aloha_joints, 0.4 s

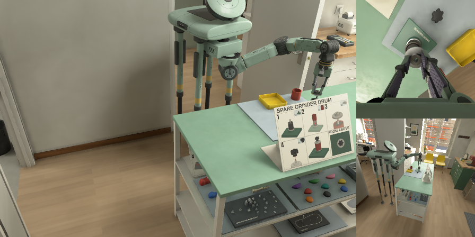R joints -63 116 80 73 -113 -106 -131, 742 209 1064, 0 0 -100, -90 -43 0, 25. Torso joints 618. Base. Camera 1624 -1266 1891, -70 45 -55, 54 84 0
[-1.097, 2.023, 1.402, 1.274, -1.970, -1.848, -2.290, 0.21, 0.618, 0.000, 0.000, 0.000]

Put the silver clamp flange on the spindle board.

[-1.378, 1.986, 1.325, 1.655, -2.014, -1.762, -2.391, 0.12, 0.618, 0.000, 0.000, 0.000]
